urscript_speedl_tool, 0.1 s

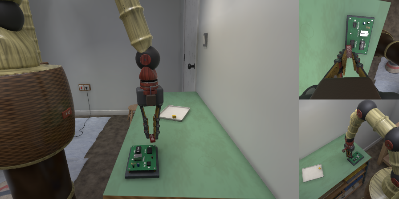R -6 319 575, 1 100 1, -99 1 -12, 18. Base. Camera 405, -1 31 95, 100 4 0

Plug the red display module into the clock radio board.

speedl(in_tool([0.052, 0.029, 0.055, -0.01, 0.02, 0.36]), a=5)
rq_move(255)
set_base([0.000, 0.000, 0.00])
